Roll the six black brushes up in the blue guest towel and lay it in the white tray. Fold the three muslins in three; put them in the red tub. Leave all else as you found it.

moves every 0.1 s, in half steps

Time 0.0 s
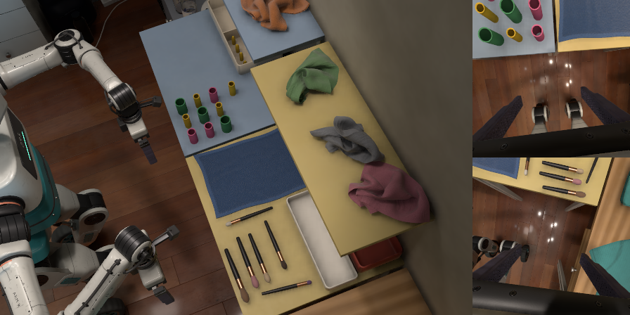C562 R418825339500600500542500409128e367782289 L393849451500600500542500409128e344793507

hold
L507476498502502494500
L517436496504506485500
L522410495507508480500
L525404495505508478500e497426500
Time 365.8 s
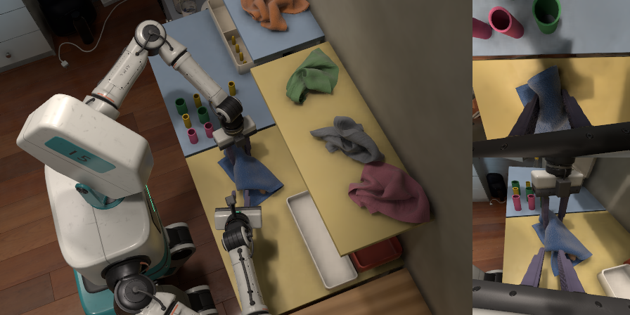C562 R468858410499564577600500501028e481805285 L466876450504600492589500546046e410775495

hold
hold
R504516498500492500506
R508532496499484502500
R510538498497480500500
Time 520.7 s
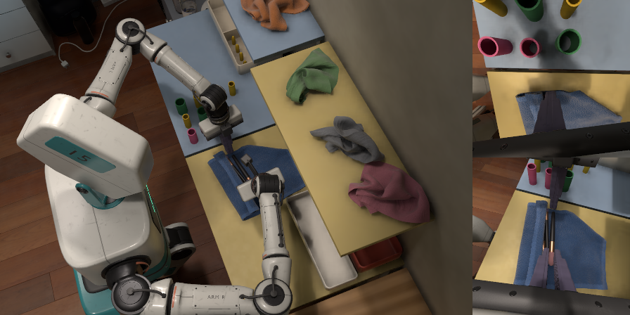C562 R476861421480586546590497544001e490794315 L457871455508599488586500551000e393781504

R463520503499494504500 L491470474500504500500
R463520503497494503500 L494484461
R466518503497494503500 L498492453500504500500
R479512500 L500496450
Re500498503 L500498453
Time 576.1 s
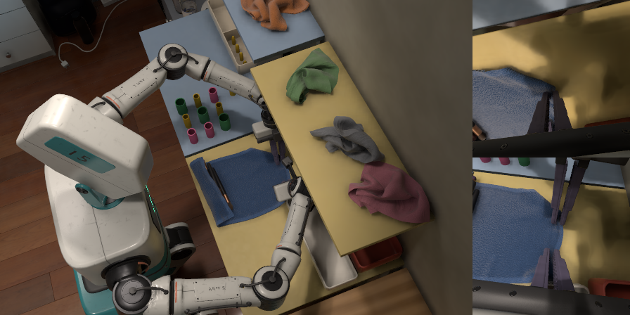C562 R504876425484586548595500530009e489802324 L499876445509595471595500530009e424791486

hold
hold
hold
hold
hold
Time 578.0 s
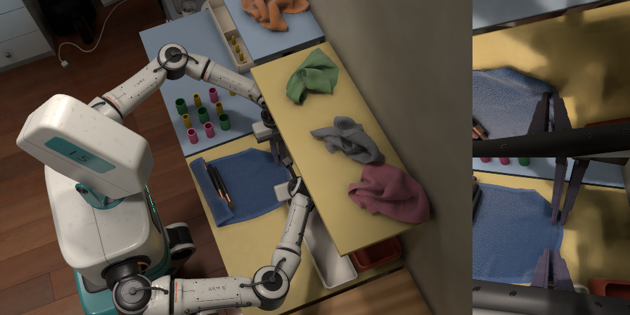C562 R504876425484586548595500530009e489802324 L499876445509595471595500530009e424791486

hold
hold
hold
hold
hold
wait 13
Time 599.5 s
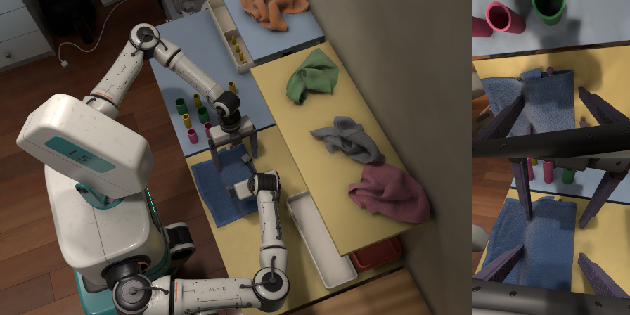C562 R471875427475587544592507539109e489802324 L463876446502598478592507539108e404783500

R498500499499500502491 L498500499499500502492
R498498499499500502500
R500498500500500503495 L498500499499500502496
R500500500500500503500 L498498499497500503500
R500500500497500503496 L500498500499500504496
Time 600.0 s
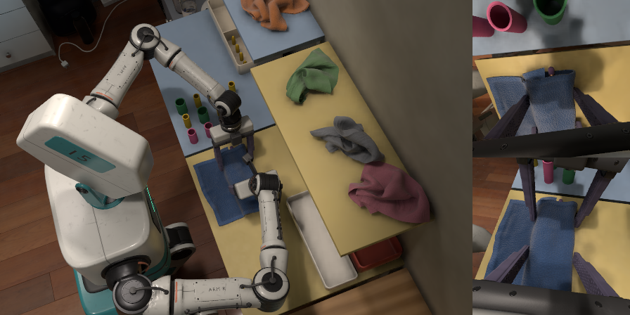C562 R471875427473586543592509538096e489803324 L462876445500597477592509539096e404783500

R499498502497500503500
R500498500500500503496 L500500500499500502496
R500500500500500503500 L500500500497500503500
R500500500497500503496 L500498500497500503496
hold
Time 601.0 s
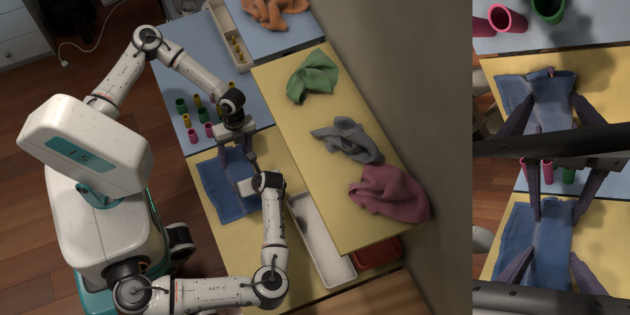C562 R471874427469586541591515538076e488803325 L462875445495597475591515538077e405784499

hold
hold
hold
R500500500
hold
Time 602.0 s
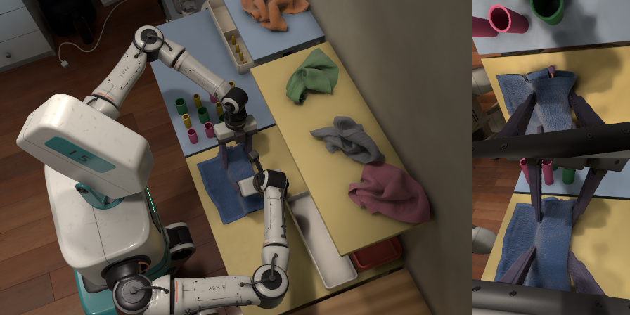C562 R471874427467585540591518538068e488804326 L463875446492596474591518538069e407784498

L500500500497500503500
R500500500500500503496 L500500500497500503495
R500498500499500504500
R500500500497500503497 L500500500500500503497
R499500502497500503500 L500500500499500504500
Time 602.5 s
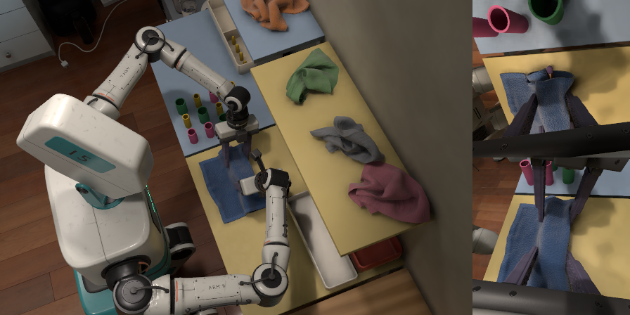C562 R471874427464585539590521538059e488804327 L463875446490596472590520538059e407785498

R500500500499500504496 L500500500499500504496
L500500500497500503500
R500500500499500502500
hold
hold
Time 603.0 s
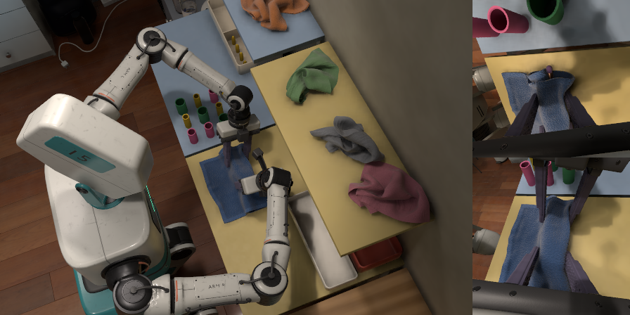C562 R471874427462585538590523537055e488805328 L463875446488595471590523537055e408785497

hold
hold
R498502499503500497505 L497500500503500497506
R495504496504500493511 L494502498504500493511
R493504496503500490500 L494504498505500491500
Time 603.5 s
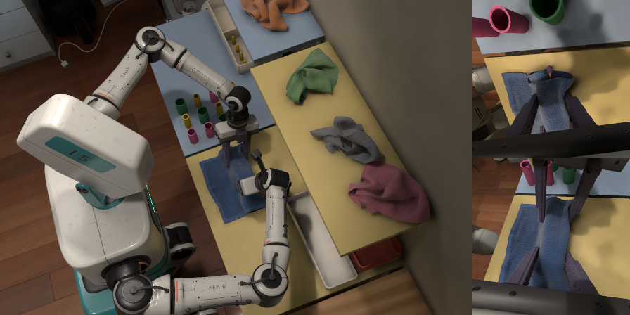C562 R470874426465585539590520538059e488804326 L462875445490596472590520538055e407785498

R494504498503500490512e505484488 L494504498505500491517
R494502498505500491500 L494502498506500490500
R493502496505500491500 L494502498505500488500
R494502498505500488500 L494502498503500490500
R496504499505500488504 L496504499505500491503
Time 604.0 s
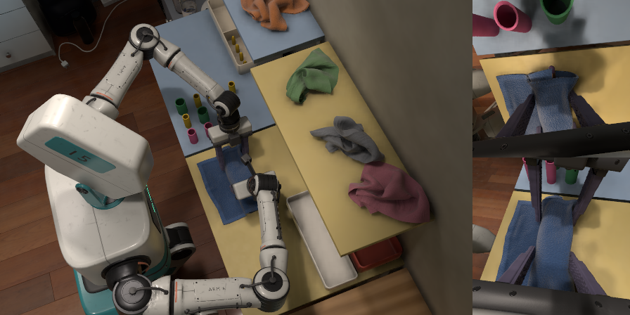C562 R469875426473586543592510538071e489802323 L460876445500597477592510539072e403784500

R498504499505500491500 L498506499505500491500
R498504499505500491500 L498506499503500490500e493492502
R498504499503500490500 L498504499503500490500
R496504499503500490500 L498502499505500491500
hold
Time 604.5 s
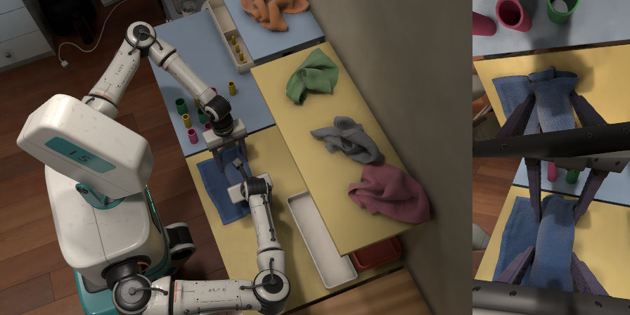C562 R468876425482587546592499538075e489800321 L460877444508598481592499539075e401782501

R498502499501500498506 L498502499501500498506
L497502500
R497502497499500502510 L496502499500500500510
R495502496 L496502499
R494502498500498500513 L494502498500500500504
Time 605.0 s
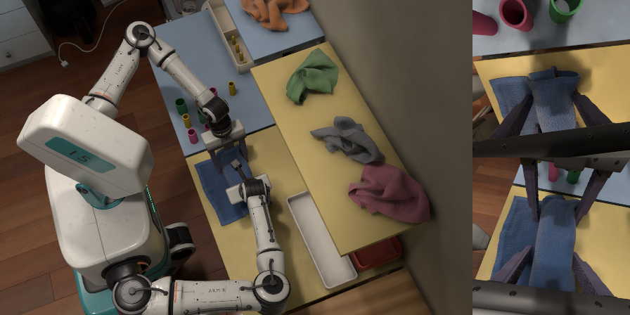C562 R467876425482587547592499538085e489801321 L459877444509598482592499539085e400782501

hold
R496500499500500500504 L497500497500502500504
R496500499 L497500497
R497502497500500500504 L494502498498500499504
R497502497 L494502498
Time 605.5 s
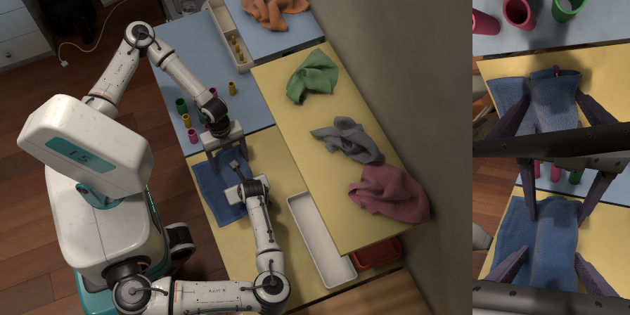C562 R466876425481586547592499539097e489801321 L458877443509598481592499538097e399782502

R496500499500500500504 L496502499500500500504
R496500499 L497502497
R496500499500500500504 L497500497500500500504
R494502498 L496500499
R494502498500500500504 L496502499500500500505
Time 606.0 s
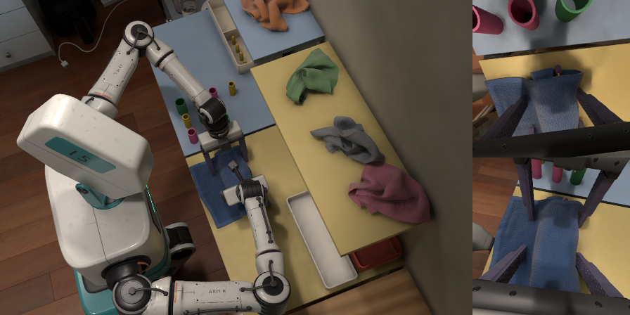C562 R465876424481586547592499539105e489801320 L457877443509598481592499538105e399782502

L496502499
R497500497 L496502499
L497500497
L498500499
hold
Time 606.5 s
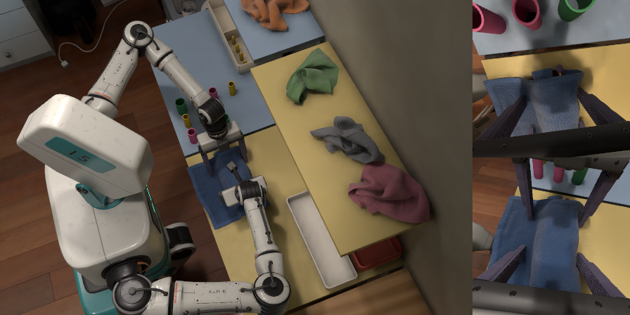C562 R464876424481586547592500539109e489801320 L456877443509598481592499538109e399782502

hold
hold
hold
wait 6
R502486501 L502486501
R503472503 L504472501
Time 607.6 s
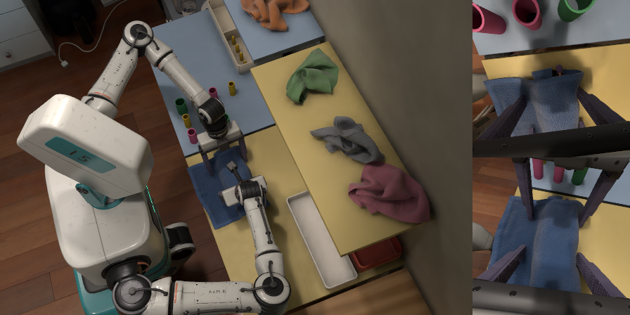C562 R464875424481586546592500539109e489800320 L456876443509598481592499538110e398782502

R503464503 L504464501500500500500
R502464501 L503464500
R503464500 L502466501
R504466498499500502500 L501468498499500502482
R509474484 L489480482500500503500
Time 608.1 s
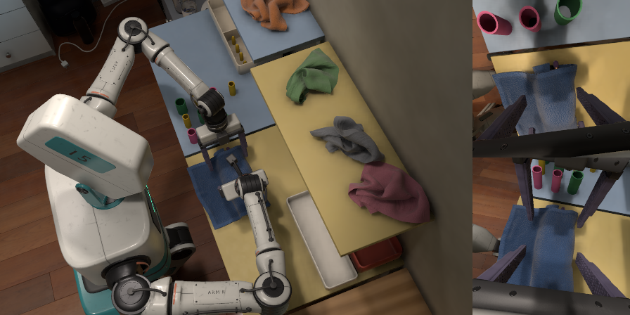C562 R465865424481587546592500539109e490796319 L457866443508598481592500539110e396779502

R514484468e502482467 L477492465502498504464
R517488459500498500500 L471496454502498504500
R517488459 L468498454502500504460
R515488460500498500500 L469498456502500504480
R515488460 L471498457502498504489e529488485
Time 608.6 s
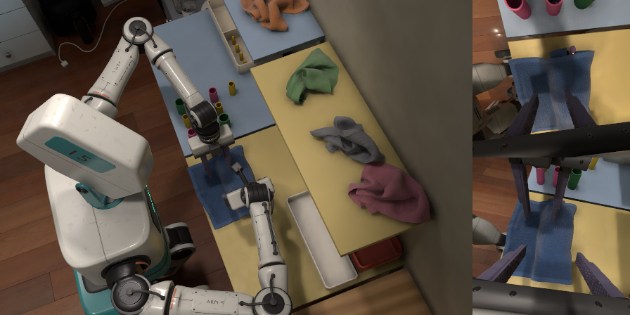C562 R469862415480587546592500539109e490793309 L450865433505598482592502539056e402777500

R518490460 L476508461
R521494463 L480520468500500503490
R520498464 L482526469503500503500
R520498464 L483524470503500503491
R521496463 L482524469502500501500
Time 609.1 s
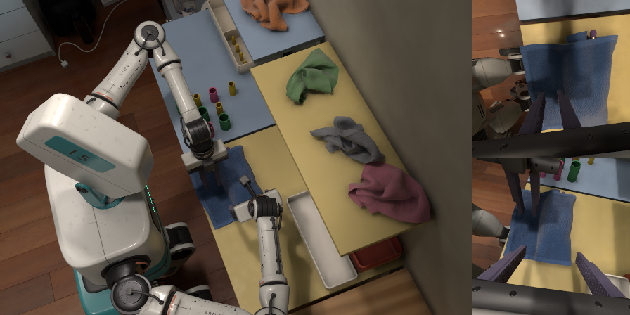C562 R475860403480587546592500540109e488792298 L444870422503599485591504540027e410777496

R520496464 L483524470502500501500
R516498475 L491520482
R511500483 L497516495501500498500
R510500488 L499514502
R510500488 L500514500
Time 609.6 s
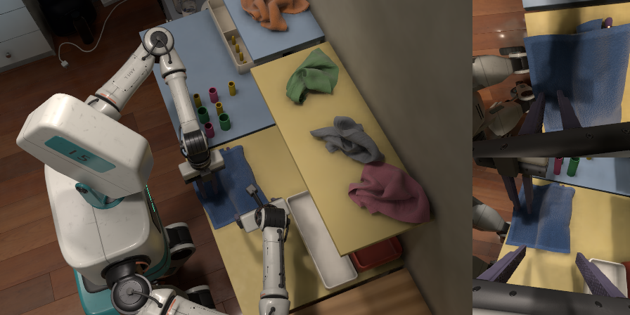C562 R479859397480587546592500540109e486792291 L441875418503599486591503540027e415780493

R510500488 L500514500501500498500
R509502489 L500514500
R505500494
R501500498 L500502500
hold
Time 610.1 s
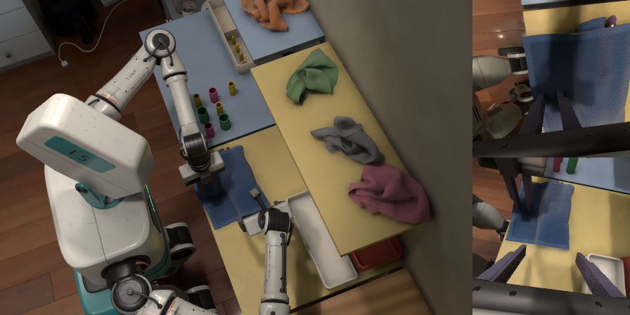C562 R481859395480587546592500540109e485792290 L441877418504599487592502540027e416782493

hold
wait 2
L502502501498500499494
L504502501498500499490
L506502502500500500500
L506502502500500500490
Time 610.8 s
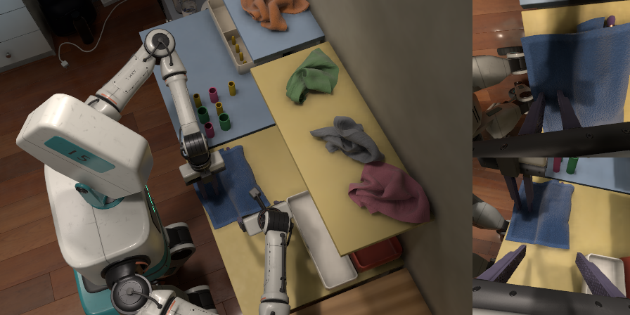C562 R481859395480587546592500540109e485792290 L442877418504599486592502540027e415782493

L506502502
L503502503500500500492
L505502504
L506502502500500500497
L506502502
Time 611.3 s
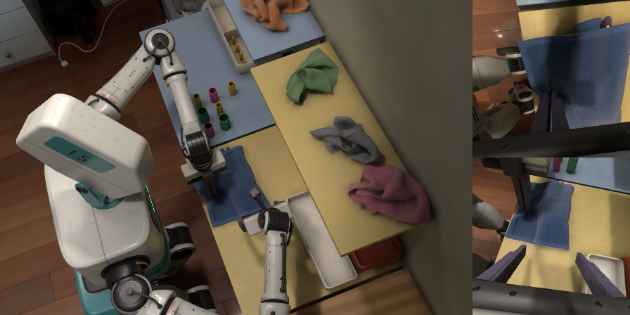C562 R481859395480587546592500540109e485792290 L443877419504599487592502540004e415782493

L506502502
L506502502
L506502502
Le503496497
hold
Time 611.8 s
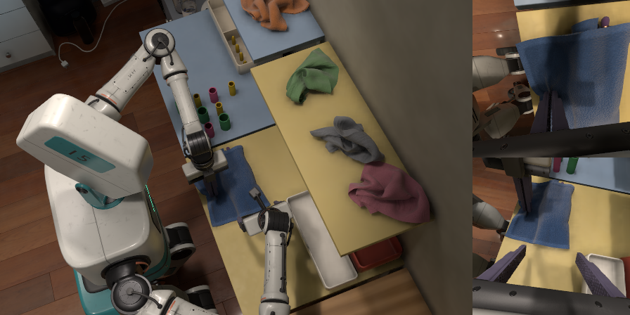C562 R481859395480587546592500540109e485792290 L444877419504599486592502540004e415781493

hold
hold
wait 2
L503492503499500504500
L505482504498500506500
L506474502496500507500
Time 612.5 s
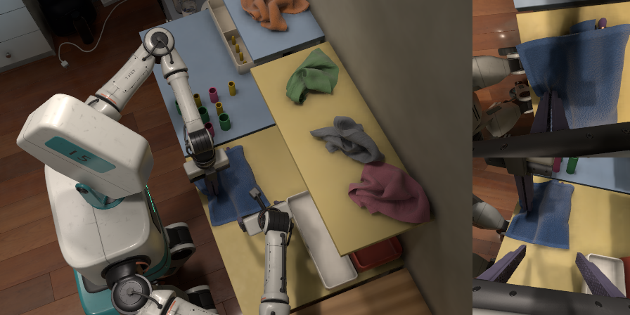C562 R481859395480587546592500540109e485792290 L445875420502599486591504540004e415780493

L506470502496500507500
L506468502498500506500
L504466501498500506500
L504464501498500506500
L503462503499502504500
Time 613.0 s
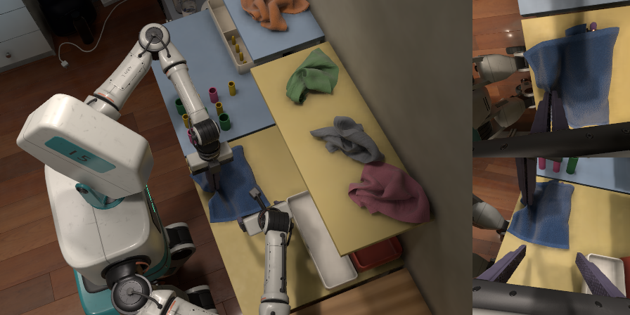C562 R481859395480587546592500540109e485792290 L446866420496598483591511540004e413776494

L502460501497502503500e492476501
L503456500497502503500
L504456501499502504500
L505460504
L512460505500500497500
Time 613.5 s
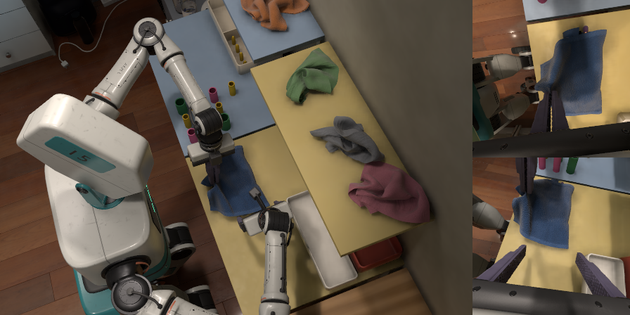C562 R481859395480587546592500540109e485792290 L447855421493598482591514538004e411771494

L519460508501500493500
L528462513503500490500
L537464515503500487500
L543466518504500483500
L546470520506500481500
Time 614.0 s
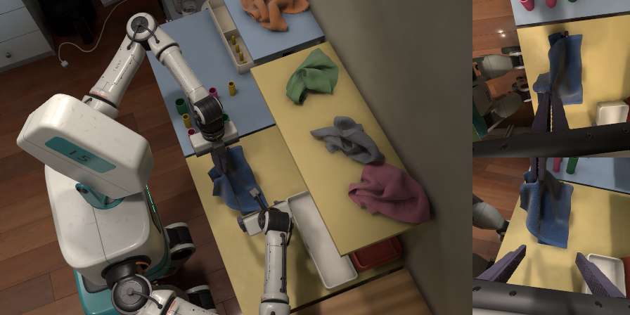C562 R481859395480587546592500540109e485792290 L455844424504599484592503538004e408767494

L546476520504500480500
L547478519503500479500e485490505
L548480520504500477500e485490505
Re500492500 L550484521502502476500e484496507
L550488521502502476500
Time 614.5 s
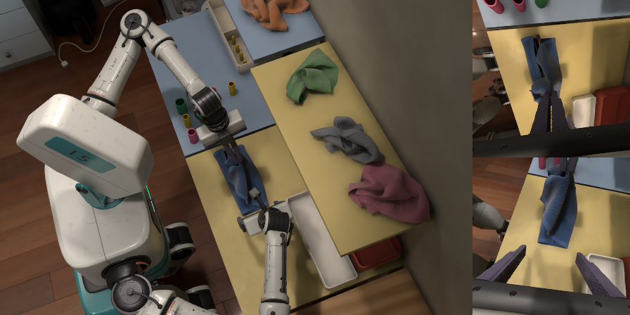C562 R481859395480587546592500540109e486792290 L468839430524596487591483538004e404765496

L550492524504502474500
L549496523502502473500
L550502521502502473500
L552508523502504473500
L550512521502504473500
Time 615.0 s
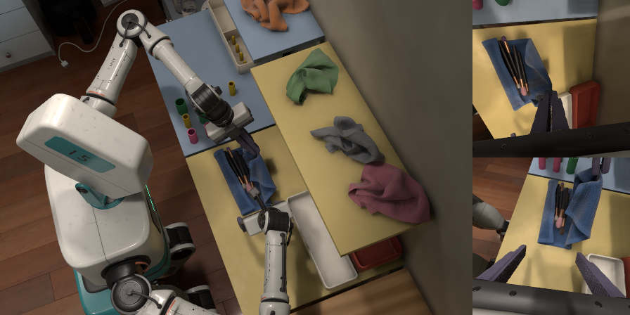C562 R481859395480587546592500540109e486791290 L482838436546588488585460535004e400769499

L546514520501504474500
L543516518500504479500
L541518517499504486500
L538518517496504492500e500512503
L535520514495504496500
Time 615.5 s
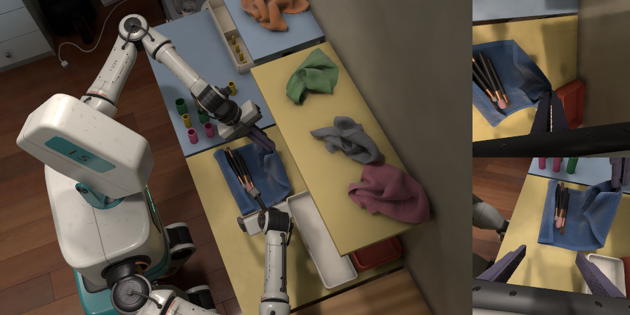C562 R481859395480587546592500540109e486791290 L494843441559579485579447532004e399775501

L532522514494504498500
L530526515494502498500
L528528513496502499500
L525530511496502502500
L523530509495502503500
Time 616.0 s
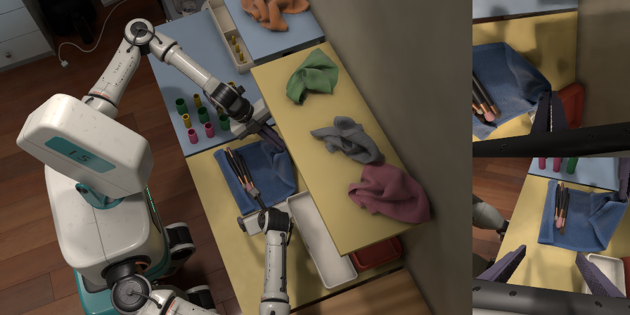C562 R481859395480587546592500540109e486791290 L502850445559578480579449533004e402779500

L521530510495502503500
L518530510495502503500
L518528507495502503500
L516526506495502503500
L513524506496500505500
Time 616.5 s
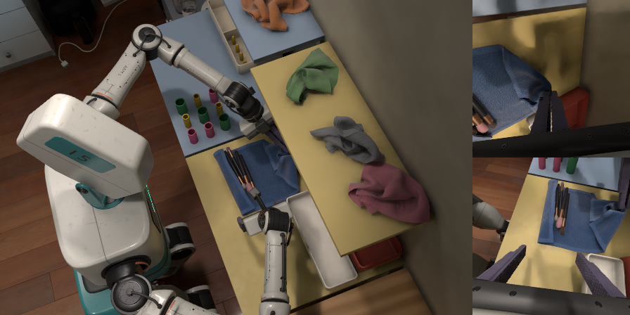C562 R481859395480587546592500540109e486791290 L507858447556579474582453533004e406783498

L510524506496500505500e514508493
L506514502497500503500e510504495
Le505498497
hold
hold
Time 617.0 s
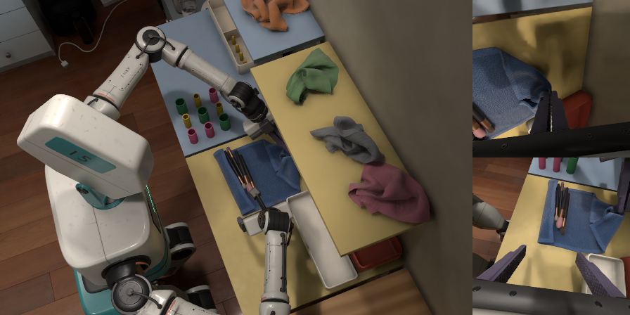C562 R481859395480587546592500540109e486792290 L508862448554580473583456534004e408784497

hold
hold
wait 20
R489504525
R479510550
R474512562499500502500
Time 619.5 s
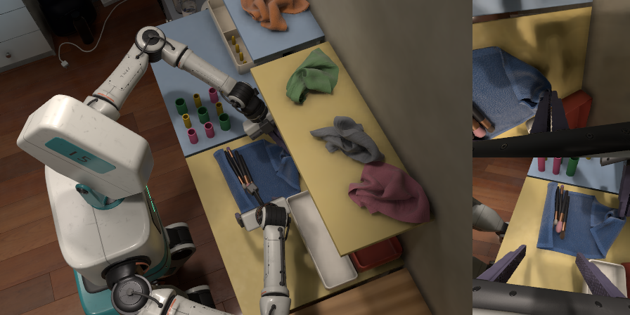C562 R478860400480587546592500540109e487792295 L508861448554580473583456534004e408784497

R475510563
R477510561502502501500e512498560
R475510560e508502562
R475510560500502500500e505506565
R475512560e504508561
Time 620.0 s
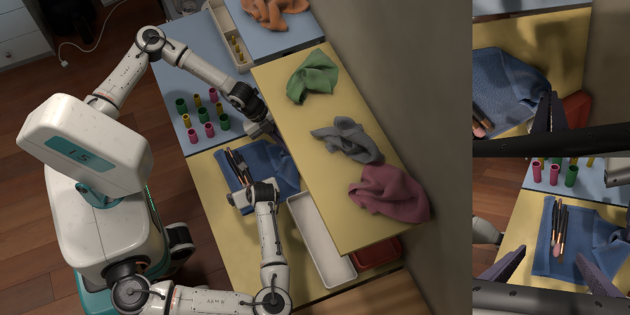C562 R471863417479587545592502539109e490794312 L508861448554580473583456534004e408783497

R477512554e500508558
R478512547500500500497e498508548
R477514546e496508551
R479516543500500500496
R489516528
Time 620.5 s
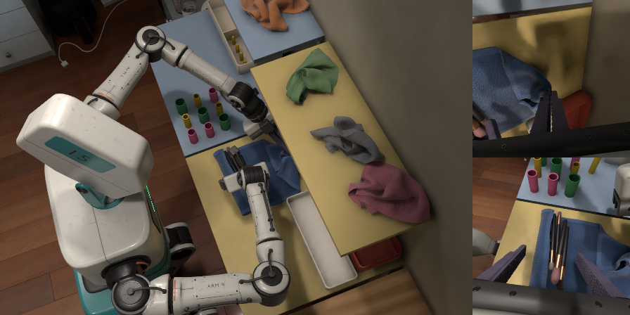C562 R465867430479587545592502539106e489796327 L508861448554580473583456534004e408784497

R497522510502500501497
R499524502
R498524499
R499524502
R499524502499500502500
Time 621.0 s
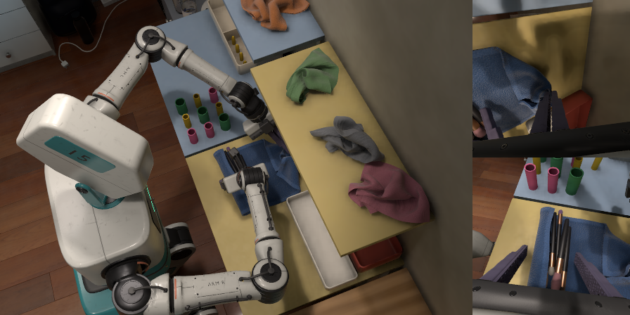C562 R464873432479587545592502539103e489800328 L508861448554580473583456534004e408784497

R500514500
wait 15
R500500500500500500493
R500500500500500500486
hold
R500500500500500500480
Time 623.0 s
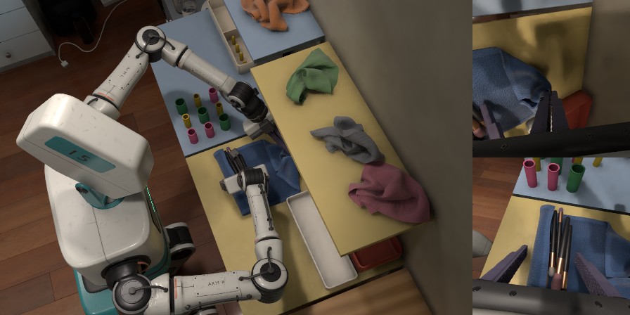C562 R464875432478587545592503539095e488801329 L508861448554580473583456534004e408784497

hold
R500500500499500502495
hold
R502500501500500503496
hold
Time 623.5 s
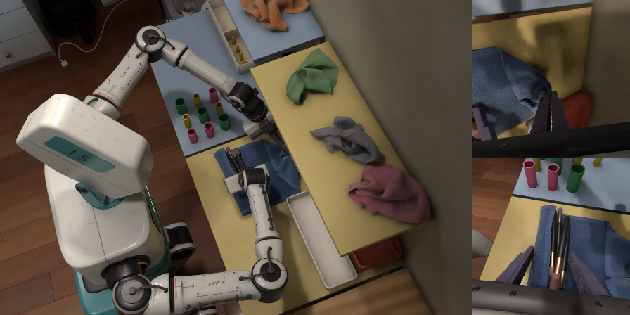C562 R465875432477587544592505539075e488801329 L508861448554580473583456534004e408784497

R503500503499500502496
R503500503497500503500
R503500503499500504495
R504500501
R503498500499500502497
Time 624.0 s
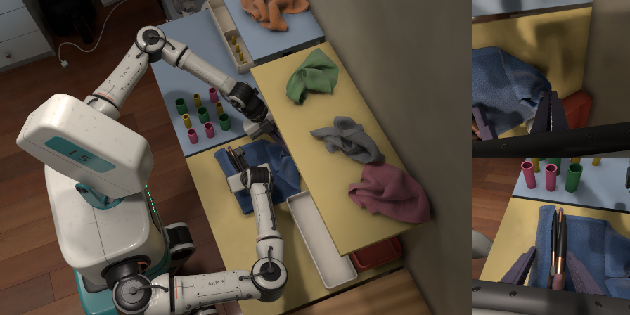C562 R466875432475586544592508539064e488802329 L508861448554580473583456534004e408784497

R504498501
R503500503499500502496
R503500503499500504500
hold
hold
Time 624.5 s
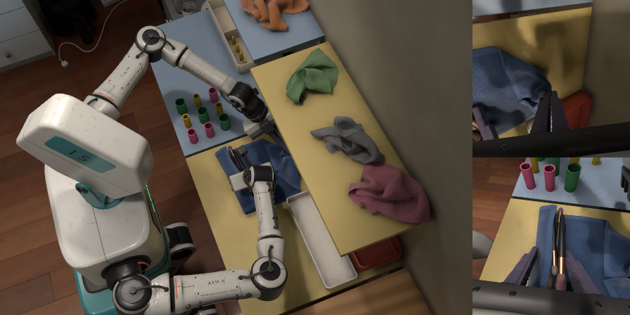C562 R466875433472586543592510539060e488803330 L508861448554580473583456534004e408784497

hold
hold
R503500500
R504500501497502503500
R504498501496502507497
